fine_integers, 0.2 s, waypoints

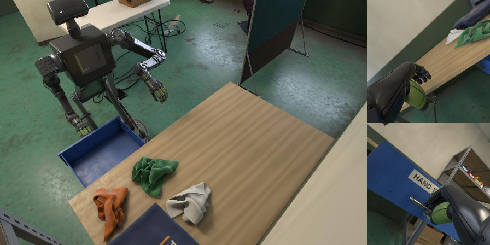R 224 -228 680, 81 -1 -59, 59 0 81, 3, tips 15 40 124, 22 57 125, 3 58 125, -12 59 122, -28 55 109. L 471 182 901, 44 1 -90, -90 1 -44, 48, tips 15 -15 124, 21 -78 125, 4 -78 125, -13 -79 122, -28 -81 109. Base. Camera 1334 -364 1849, -50 42 -76, 68 73 -5
22436,-22775,68002,16591,16534,8355,302,1450,3969,12384,2225,5705,12507,326,5837,12484,-1209,5924,12158,-2772,5508,10942,47147,18198,90144,-19609,19723,-4450,4805,1492,-1515,12413,2124,-7829,12541,433,-7811,12519,-1257,-7906,12194,-2790,-8059,10900,0,0,0

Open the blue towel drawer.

21772,-22560,68263,16557,16524,8416,0,1890,7044,10826,2011,3999,11760,401,5019,12126,-1205,5508,12007,-2765,5515,10941,47120,18211,90157,-19620,19730,-4454,4815,1500,-1501,12414,2121,-7834,12538,436,-7815,12516,-1254,-7923,12197,-2783,-8076,10898,-6,-1,1
